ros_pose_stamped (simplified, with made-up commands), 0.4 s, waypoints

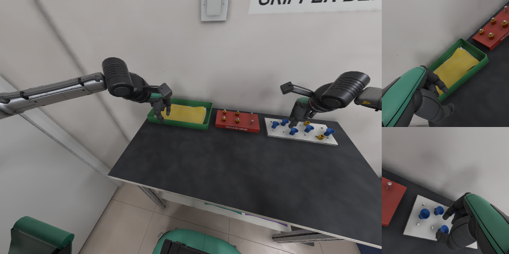R 607 -256 79, -1 -1 -100, 97 -25 -1, 15, tips 15 26 124, 15 68 126, 6 43 74, -10 41 66, -22 39 60. L 493 217 129, 0 0 -100, -99 12 0, 12, tips 15 -27 124, 15 -66 126, 6 -43 74, -10 -40 66, -21 -39 60. Base. Head 14 35. Camera 173 21 445, 65 20 -73, 24 -97 -5
right_pose: {position: {x: 0.6066, y: -0.2560, z: 0.0786}, orientation: {x: 0.791, y: 0.611, z: -0.006, w: 0.000}}
right_gripper: {position: 0.0146}
right_thumb: {thumb_x: 0.0149, thumb_y: 0.0259, thumb_z: 0.1243}
right_index: {index_x: 0.0147, index_y: 0.0678, index_z: 0.1257}
right_middle: {middle_x: 0.0062, middle_y: 0.0432, middle_z: 0.0740}
right_ring: {ring_x: -0.0100, ring_y: 0.0405, ring_z: 0.0658}
right_little: {little_x: -0.0216, little_y: 0.0390, little_z: 0.0595}
left_pose: {position: {x: 0.4929, y: 0.2168, z: 0.1291}, orientation: {x: 0.662, y: -0.749, z: -0.002, w: 0.001}}
left_gripper: {position: 0.0122}
left_thumb: {thumb_x: 0.0150, thumb_y: -0.0275, thumb_z: 0.1243}
left_index: {index_x: 0.0151, index_y: -0.0661, index_z: 0.1256}
left_middle: {middle_x: 0.0064, middle_y: -0.0433, middle_z: 0.0741}
left_ring: {ring_x: -0.0098, ring_y: -0.0401, ring_z: 0.0660}
left_little: {little_x: -0.0211, little_y: -0.0391, little_z: 0.0597}
base: {forward: 0.0000, left: 0.0000, turn_left: 0.000}
head: {pan: 0.248, tilt: 0.619}

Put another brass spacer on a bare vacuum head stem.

right_pose: {position: {x: 0.5998, y: -0.3864, z: 0.0578}, orientation: {x: 0.749, y: 0.663, z: -0.007, w: 0.000}}
right_gripper: {position: 0.0151}
right_thumb: {thumb_x: 0.0151, thumb_y: 0.0258, thumb_z: 0.1244}
right_index: {index_x: 0.0146, index_y: 0.0674, index_z: 0.1256}
right_middle: {middle_x: 0.0060, middle_y: 0.0440, middle_z: 0.0735}
right_ring: {ring_x: -0.0100, ring_y: 0.0405, ring_z: 0.0660}
right_little: {little_x: -0.0213, little_y: 0.0390, little_z: 0.0596}
left_gripper: {position: 0.0123}
left_thumb: {thumb_x: 0.0149, thumb_y: -0.0276, thumb_z: 0.1243}
left_index: {index_x: 0.0147, index_y: -0.0666, index_z: 0.1251}
left_middle: {middle_x: 0.0064, middle_y: -0.0434, middle_z: 0.0743}
left_ring: {ring_x: -0.0098, ring_y: -0.0400, ring_z: 0.0654}
left_little: {little_x: -0.0208, little_y: -0.0390, little_z: 0.0597}
base: {forward: 0.0000, left: -0.0001, turn_left: 0.000}
